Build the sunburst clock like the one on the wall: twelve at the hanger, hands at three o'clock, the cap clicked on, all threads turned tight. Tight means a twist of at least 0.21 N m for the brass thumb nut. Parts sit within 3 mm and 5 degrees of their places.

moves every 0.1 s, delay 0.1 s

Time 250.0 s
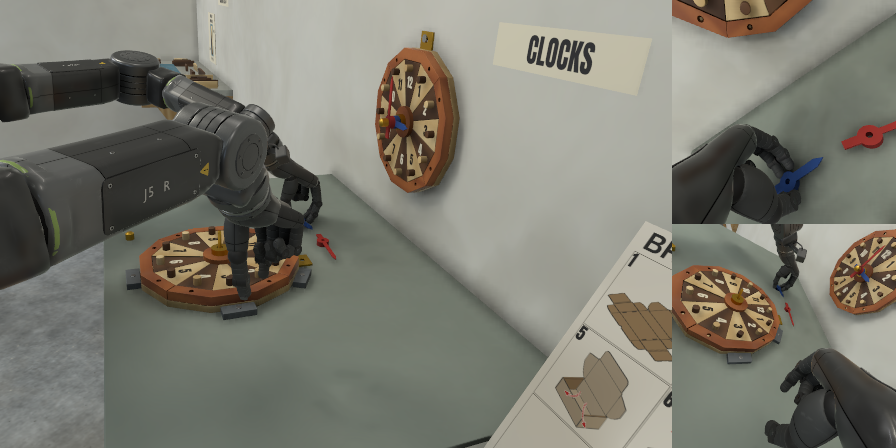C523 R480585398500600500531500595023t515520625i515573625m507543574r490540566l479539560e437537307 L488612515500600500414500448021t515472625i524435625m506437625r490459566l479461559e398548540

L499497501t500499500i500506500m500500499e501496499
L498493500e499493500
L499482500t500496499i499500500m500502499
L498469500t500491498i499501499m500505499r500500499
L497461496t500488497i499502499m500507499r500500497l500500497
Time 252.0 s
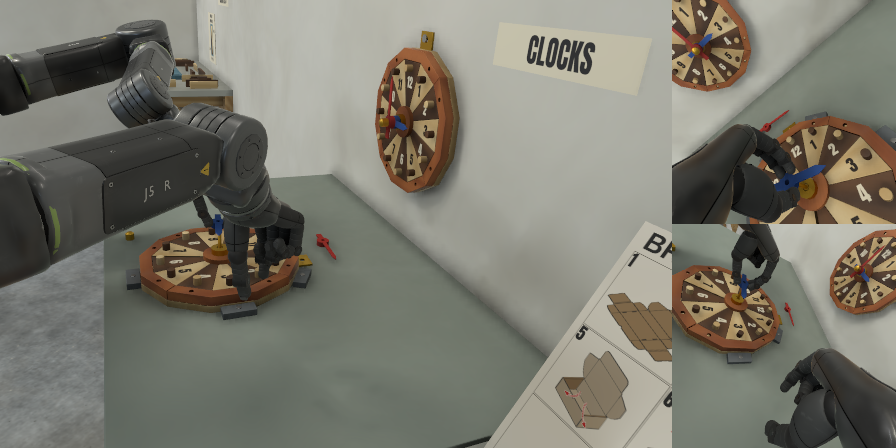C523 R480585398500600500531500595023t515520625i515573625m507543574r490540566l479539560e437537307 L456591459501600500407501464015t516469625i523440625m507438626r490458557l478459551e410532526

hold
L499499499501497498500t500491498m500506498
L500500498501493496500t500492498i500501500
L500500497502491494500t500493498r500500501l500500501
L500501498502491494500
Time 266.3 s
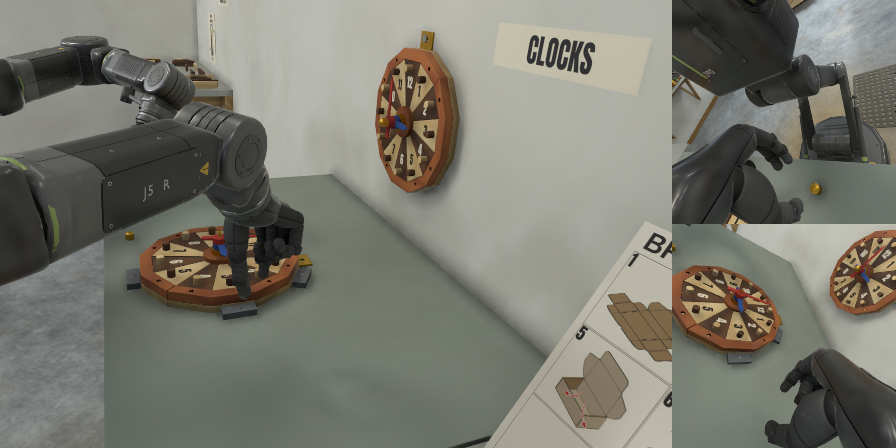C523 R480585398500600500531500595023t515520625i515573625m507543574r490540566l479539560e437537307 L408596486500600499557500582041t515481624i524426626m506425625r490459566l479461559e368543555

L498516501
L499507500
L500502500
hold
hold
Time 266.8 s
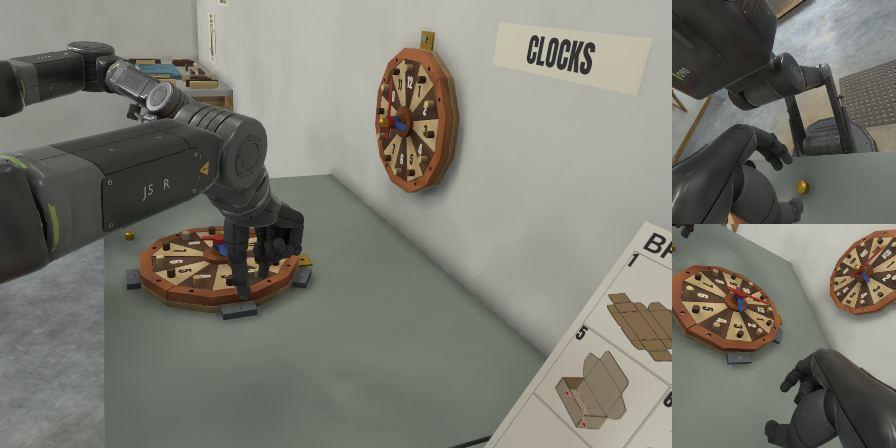C523 R480585398500600500531500595023t515520625i515573625m507543574r490540566l479539560e437537307 L408603486500600500562500578041t515481624i524426626m506425625r490459566l479461559e370546554

hold
hold
hold
L500500500
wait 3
L500505501t500496500i500507499m500505500
L500512501
L499517501t500496500m500505500
L499517501t500497500i499504500m500505500
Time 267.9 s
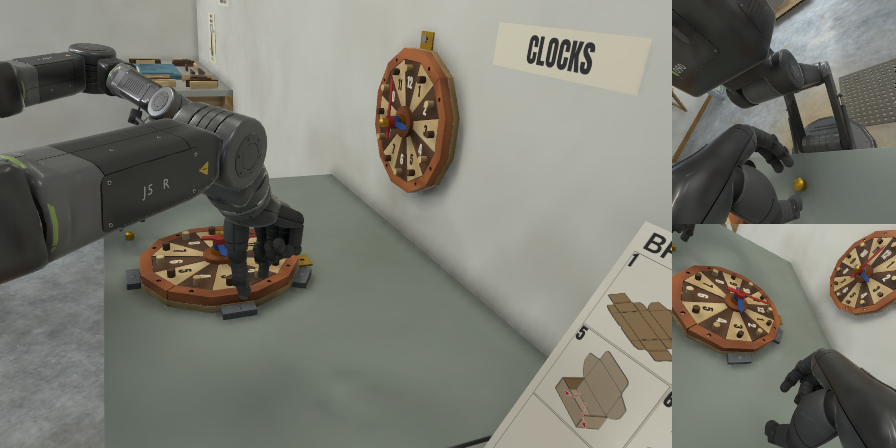C523 R480585398500600500531500595023t515520625i515573625m507543574r490540566l479539560e437537307 L408607487500600500562500578032t515478624i524432625m506430625r490459566l479461559e371547554

L499514501t500497500i500504500m500505500
L500510501t500497500m500505500
L500505500t500496500i500504500m500505500
L499502500t500496500i500504500m500505500
Lt500496500i500504500m500505500
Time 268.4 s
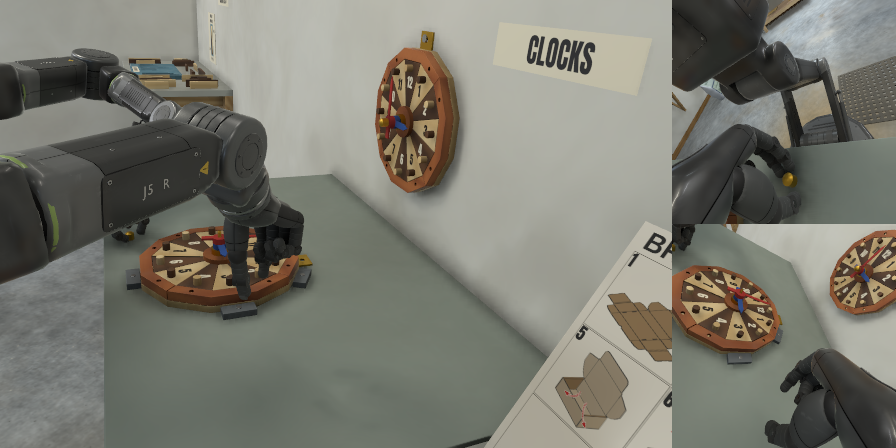C523 R480585398500600500531500595023t515520625i515573625m507543574r490540566l479539560e437537307 L408612487500600500562500578022t515474624i524437625m506437625r490459566l479461559e371550554

L499500500t500496500i500504500m500505500
Lt500496500i500504500m500505500
Lt500496500i500504500m500505500
Lt500496500i500504500m500505500
Lt499500500i500505500m500505500
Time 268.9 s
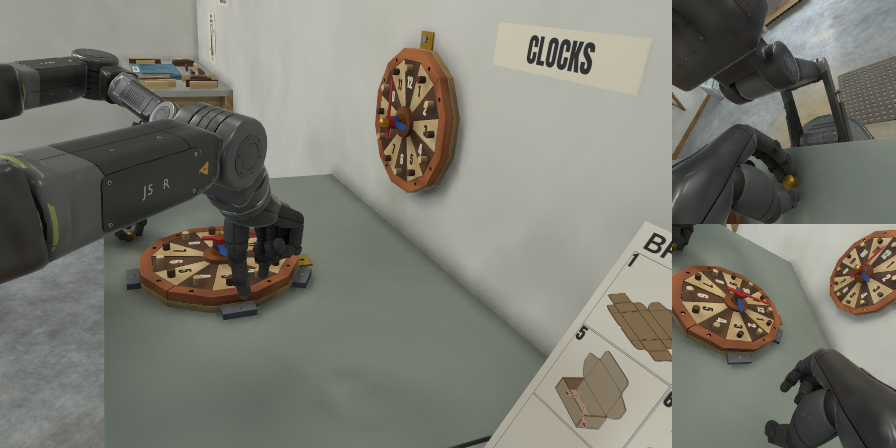C523 R480585398500600500531500595023t515520625i515573625m507543574r490540566l479539560e437537307 L408612487500600500562500578011t515469624i524443625m506444626r490459566l479461559e371550554

Lt500498500i499500500m500501500
L500498501t500493498i499501499m500502498
L500494501t501488497i499502499m500503498r500500497l501500497
L499483501i499503499
L499470500i499505499m499505498e498485500
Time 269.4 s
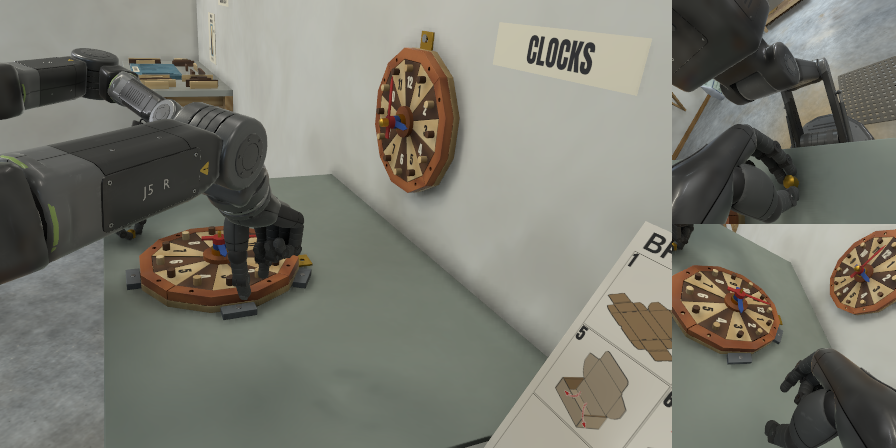C523 R480585399500600500531500595023t515520625i515573625m507543574r490540566l479539560e437537307 L408611487500600500562500578009t515468624i524443626m507445626r490459564l479461558e371550554

L503463498500497500500r500500497l501500498e500482499
L510462494500491500500t500492498i499506498l500500498e501483499
L522470487500479500500i499505498r499500497l500500498e504487498
L537481479500465500500r499500497l500500498e511490495
L547491473500455500500e514490494
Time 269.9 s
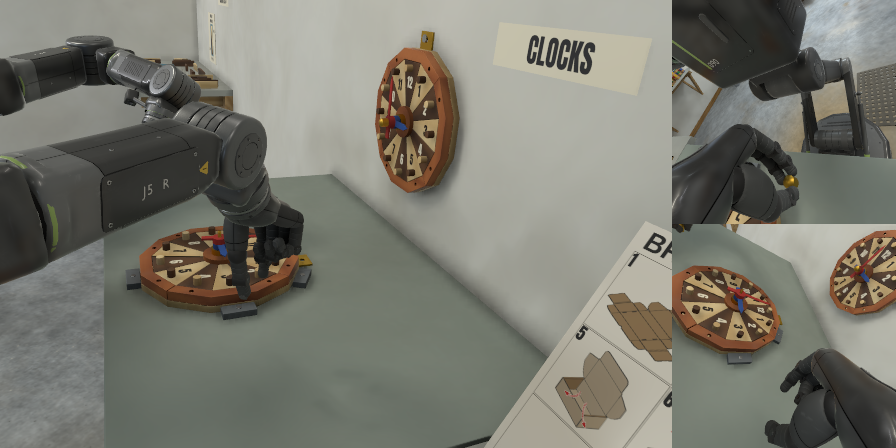C523 R480585398500600500531500595023t515520625i515573625m507543574r490540566l479539560e437537307 L414595483500600500546500589008t515468624i524444626m506446625r490460560l479461555e371543554

L553495470500451500500r500499497l500499498e519490492
L553495469499451499500e520485490
L552496470499451499500e524478486
L549495471500453499500r500499499l500499499e527465479
L544497474500458499500e528457473
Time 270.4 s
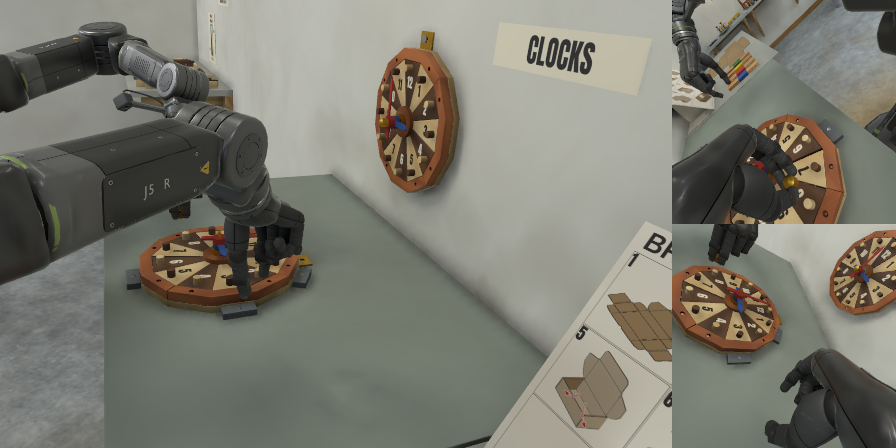C523 R480585399500600500531500595023t515520625i515573625m507543574r490540566l479539560e437537307 L440592469499600500466499594008t515468624i524444625m506446625r490459557l478460552e381535549

L540496476500462498500e528457468
L531496482500469498500r500499499l500499499e523465470
L521498487500478499500e518479477
L511498494500488499500e510488486
L504499499e504495494
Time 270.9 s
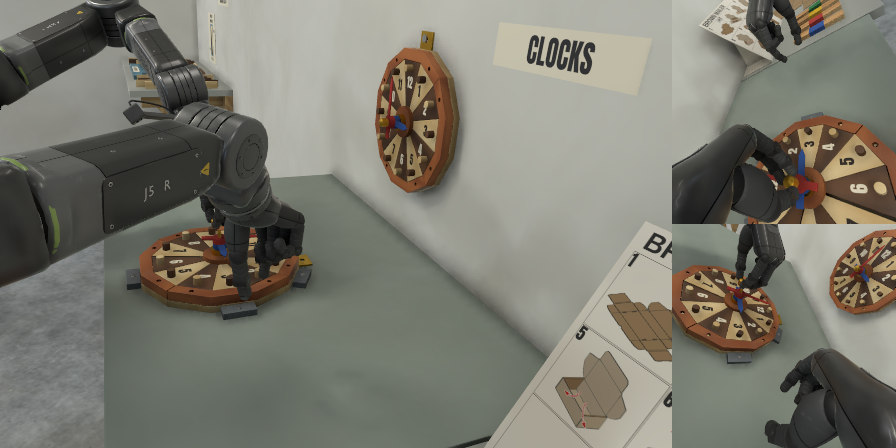C523 R480585398500600500531500595023t515520625i515573625m507543574r490540566l479539560e437537307 L456591459499600500423499564008t515468624i524444625m506446625r490458556l478458551e393518535

hold
hold
hold
hold
hold
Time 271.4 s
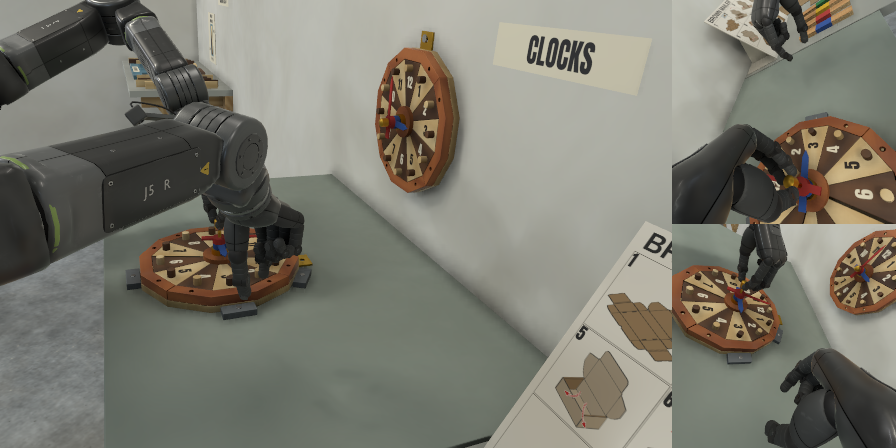C523 R480585398500600500531500595023t515520624i515573625m507543574r490540566l479539560e437537307 L457591459500600500422500562008t515468624i524444625m506446625r490457556l478458551e394517534

L498499501
hold
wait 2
L499500500
L499501500
L499503500
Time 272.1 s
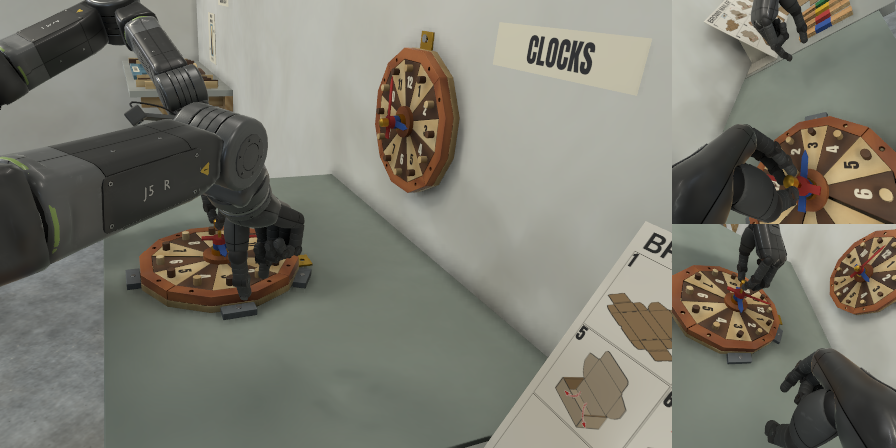C523 R480585398500600500531500595023t515520625i515573625m507543574r490540566l479539560e437537307 L457591459500600500422500562008t515468624i524444625m506446625r490457556l478458551e394517534

L498504501
L498504501
L499504501
L499503500
L499503500
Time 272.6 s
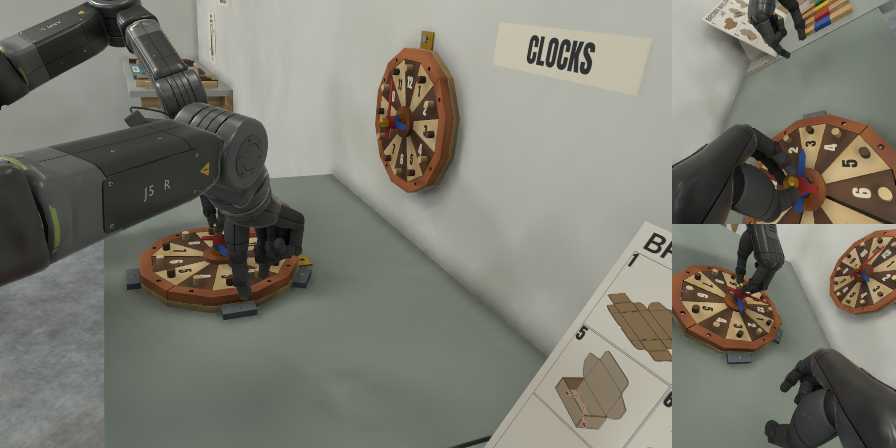C523 R480585398500600500531500595023t515520625i515573625m507543574r490540566l479539560e437537307 L457593459500600500422500562008t515468624i524444625m506446625r490457556l478458551e395518534

L498502500
L498501501
hold
hold
Lt500495499i500502499m500502499
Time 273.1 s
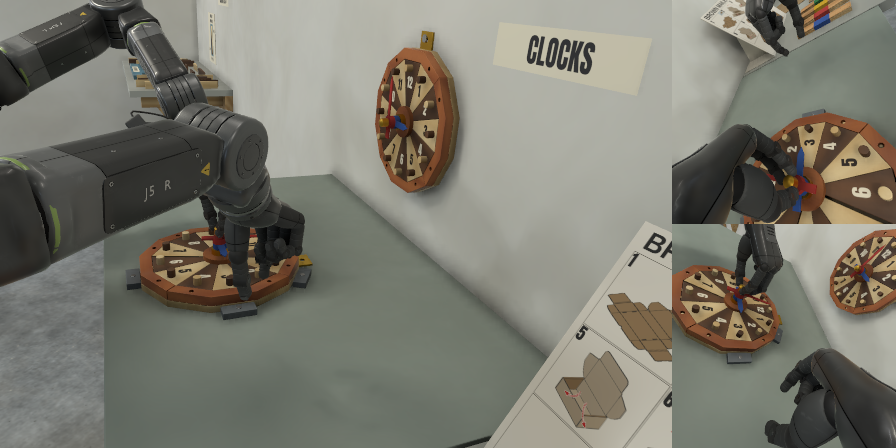C523 R480585398500600500531500595023t515520625i515573625m507543574r490540566l479539560e437537307 L457595459500600500422500562008t515468624i524444625m506446625r490457556l478458551e395519534

Lt500501500i500501500m500501500
Li500499500m500499500
L499498500t500502500i500498500m500498500
L499496500t500502500i500497500m500498500
L499494501t500503500i500497500m500497500
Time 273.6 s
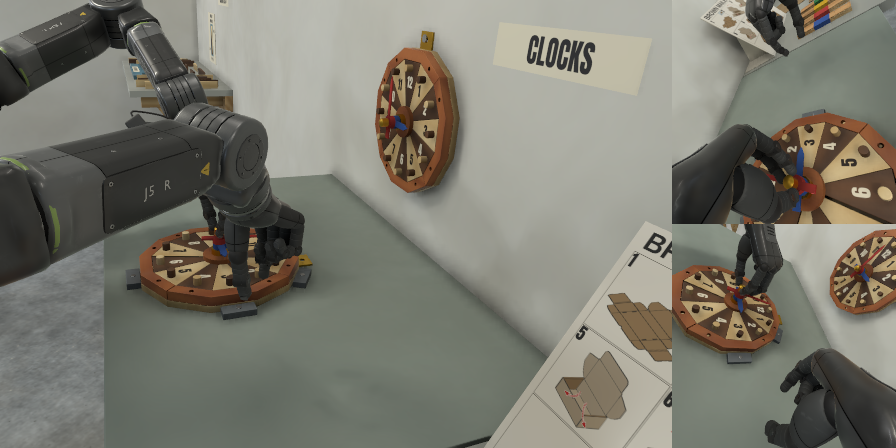C523 R480585398500600500531500595023t515520625i515573625m507543574r490540566l479539560e437537307 L457595459500600500422500562012t514470625i524442625m506443626r490457556l478458551e395519534

L498492502t501504500i500494500m500492500r500500503l500501503
L497492502t501501500r500501504
L498493501t501499500m500495500r500502507l501502506
L498495501l501501503
L499496501r500500504
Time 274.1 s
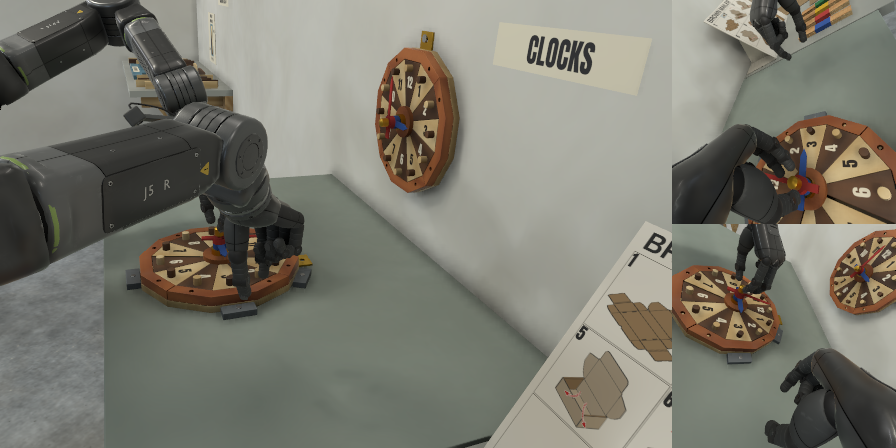C523 R480585398500600500531500595023t515520625i515573625m507543574r490540566l479539560e437537307 L456591459500600500422500562021t515472625i524436625m506436626r490459561l478460555e394517535

Lt500499500r500500502l500500502
Lr500500502
hold
Lr500500502l500500501
Lt500494500i500505500m501506500l501501502
L499499500
Li500506500m500506500
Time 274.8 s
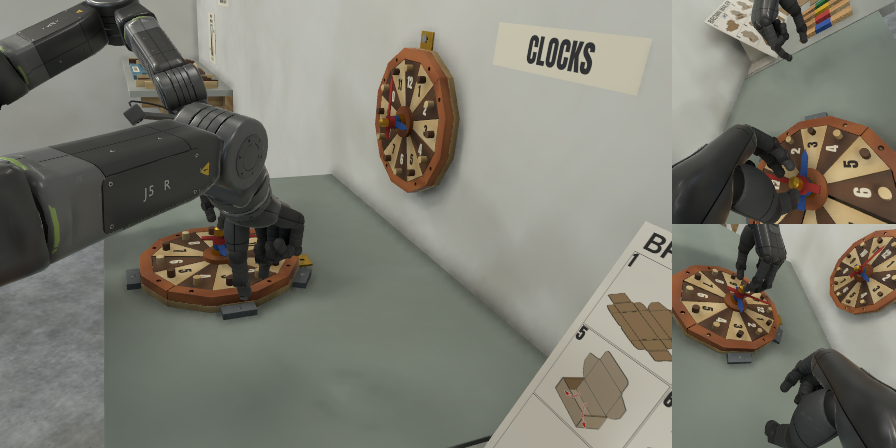C523 R480585398500600500531500595023t515520624i515573625m507543574r490540566l479539560e437537307 L456591459500600500422500562018t515470625i524437626m506436626r490459566l478460559e394517535

L500499501499499500500t500499499i500501499m500502499
L499500501t501491498i499505499m499505498r500500499l500500499
L499501501t500498500i500503500m500502500r500501500l500499500
Lt500495499i499502500m500503499r500500499l500500499
L499502501t501487495i499507498m500507497r500500497l500500498
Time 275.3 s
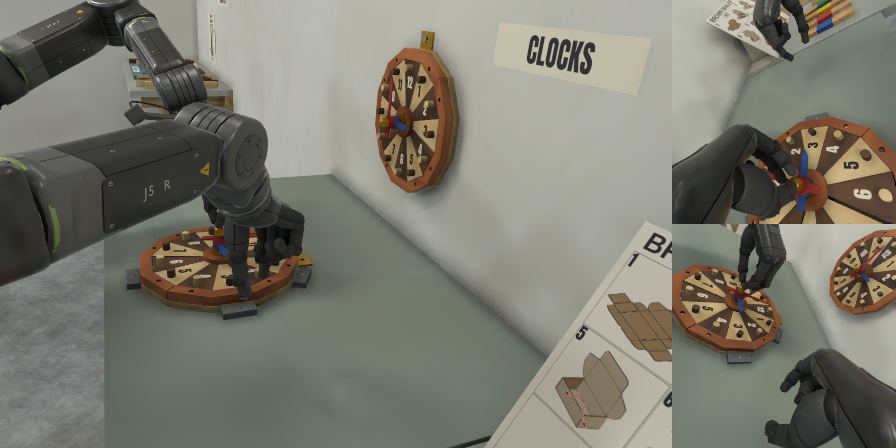C523 R480585398500600500531500595023t515520625i515573625m507543574r490540566l479539560e437537307 L457591459500600499421500562002t516461623i524444625m506444625r490460566l479461559e394518535

L499503501t500499500i500501500m500501500r499500500l500501500
L499505501t500494498i499504499m500503499r500500499l500500499
L498506500t499506503i500498501m500497502r500500502l500500502
L498510500t499507503m500496502
L498514500t499508502m500495502e505503497
